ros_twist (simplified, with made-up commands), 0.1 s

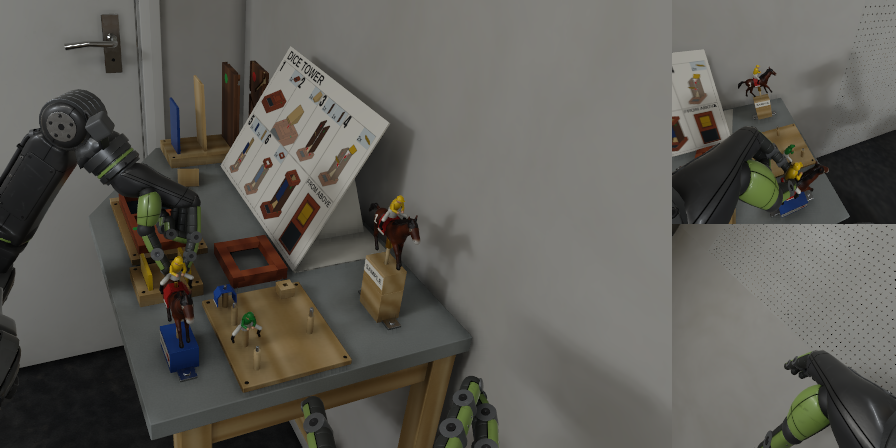R 414 26 309, 23 96 14, 90 -26 34, 96, tips 15 -12 123, 21 106 124, 4 106 125, -13 107 122, -28 104 102. L 240 429 155, 11 -52 -84, -96 -27 4, 2, tips 15 -33 124, 17 -56 125, 6 -45 63, -10 -43 56, -22 -42 51. Camera 291 -293 655, 18 84 -51, 98 -15 10

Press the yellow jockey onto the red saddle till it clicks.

right_twist: {linear: {x: 0.000, y: 0.000, z: 0.000}, angular: {x: 0.00, y: 0.00, z: 0.00}}
right_gripper: {position: 0.096}
right_thumb: {thumb_x: 0.000, thumb_y: 0.000, thumb_z: 0.000}
right_index: {index_x: 0.000, index_y: 0.000, index_z: 0.000}
right_middle: {middle_x: 0.000, middle_y: 0.000, middle_z: 0.000}
right_ring: {ring_x: 0.000, ring_y: 0.000, ring_z: 0.000}
right_little: {little_x: 0.000, little_y: 0.000, little_z: 0.000}
left_twist: {linear: {x: 0.000, y: 0.000, z: 0.000}, angular: {x: 0.00, y: 0.00, z: 0.00}}
left_gripper: {position: 0.000}
left_thumb: {thumb_x: 0.000, thumb_y: 0.000, thumb_z: 0.000}
left_index: {index_x: 0.000, index_y: 0.000, index_z: 0.000}
left_middle: {middle_x: 0.000, middle_y: 0.000, middle_z: 0.000}
left_ring: {ring_x: 0.000, ring_y: 0.000, ring_z: 0.000}
left_little: {little_x: 0.000, little_y: 0.000, little_z: 0.000}
